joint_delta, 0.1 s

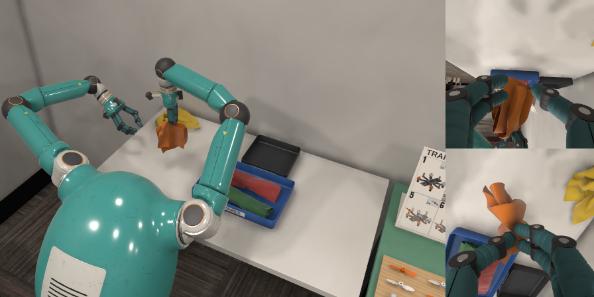R joints 156 35 -85 80 116 -93 50, 480 77 230, 17 2 -99, 87 47 15, 0, tips 0 -13 145, 12 1 146, -12 3 146. L joints 113 103 -82 102 -24 67 9, 483 250 131, 0 -81 -59, 100 0 1, 28, tips 0 23 146, 12 -22 146, -12 -22 146. Torso joints 317. Base. Camera -632 -590 1163, 71 29 -64, 42 -91 5

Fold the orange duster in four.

R507508494512499503557500t500525486i500482490m500480489 L483493498499546484467499t500500500i500500500m500500500 B500500500
